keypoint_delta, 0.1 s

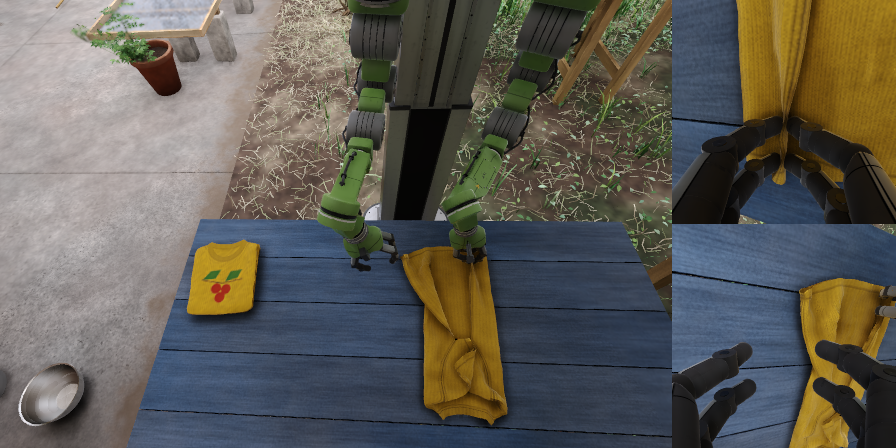R 64 801 416, 37 93 5, 92 -37 11, 53, tips 18 -34 147, 18 34 147, -18 34 147, -18 -34 146. L 353 921 480, 34 94 -4, -93 34 11, 0, tips 19 8 148, 18 -7 149, -18 -8 148, -18 7 148. Base. Camera 1750, -5 83 55, 100 6 0

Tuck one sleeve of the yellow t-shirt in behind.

R500500500496501500505498501t500500500i500500500m500500500r500500500 L499500501498500498498500499t500476485i500536475m500535476r500466476 B500500500
